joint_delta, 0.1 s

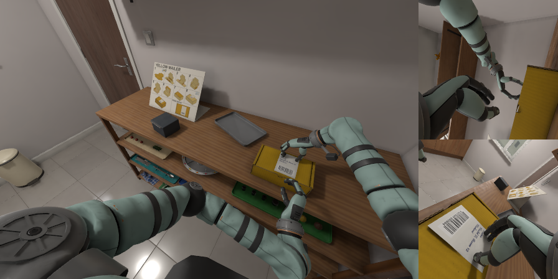R joints 64 22 -26 47 101 -93 -32, 612 -109 940, 1 0 -100, 21 98 0, 38, tips 12 13 105, 18 64 106, 3 62 105. L joints 56 0 -89 84 79 134 -161, 442 -92 967, 87 34 -36, -47 32 -83, 15, tips 12 -26 105, 18 -53 105, 3 -53 105. Torso joints 293. Base. Head 23 39. Camera 110 32 1428, 67 30 -68, 38 -92 -3

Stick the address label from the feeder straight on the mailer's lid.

R501498499492498502494505t500499500i500503500m500504501 L501500500499502499502501t500501500i500500500m500500500 B500500500 E499500
